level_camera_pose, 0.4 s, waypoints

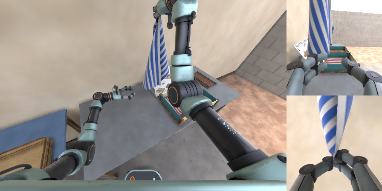R 81 81 636, -19 34 92, -95 17 -26, 0, tips 0 2 142, 12 2 147, -12 -2 145. L -77 512 498, 92 9 37, 37 0 -93, 29, tips 0 24 145, 12 -23 146, -12 -23 147. Base. Head 0 48. Camera 852, 0 74 67, 100 0 0
R520520409481534592405517474000t500500500i500500500m500500500 L481628374592509537537500407029t500500500i500500500m500500500 B500500500 E500500

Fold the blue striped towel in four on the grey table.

Rt500520485i500477486m500483489
